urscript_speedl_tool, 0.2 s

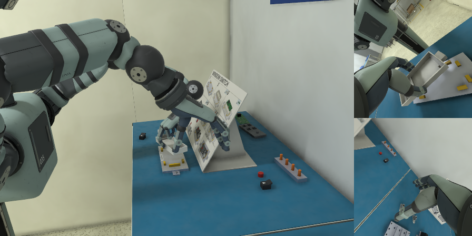R 32 263 540, 0 100 0, 99 0 14, 81, tips 13 -10 103, 18 89 104, 3 90 105, -11 90 102. L -49 438 942, -1 100 0, 87 1 49, 51, tips 12 -7 104, 19 -70 105, 5 -71 105, -8 -37 47. Base. Camera 517, -2 35 94, 100 6 0

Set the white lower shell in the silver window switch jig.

speedl(in_tool([0.000, 0.000, 0.000, 0.00, 0.00, 0.00]), a=5) # right
rq_move(0) # right
set_thumb([0.000, 0.000, 0.000]) # right
set_index([0.000, 0.000, 0.000]) # right
set_middle([0.000, 0.000, 0.000]) # right
set_ring([0.000, 0.000, 0.000]) # right
speedl(in_tool([0.050, 0.020, 0.025, 0.01, -0.01, 0.69]), a=5) # left
rq_move(141) # left
set_thumb([0.000, 0.000, 0.000]) # left
set_index([0.000, 0.000, 0.000]) # left
set_middle([0.000, 0.000, 0.000]) # left
set_ring([0.000, 0.000, 0.000]) # left
set_base([0.000, 0.000, 0.00])
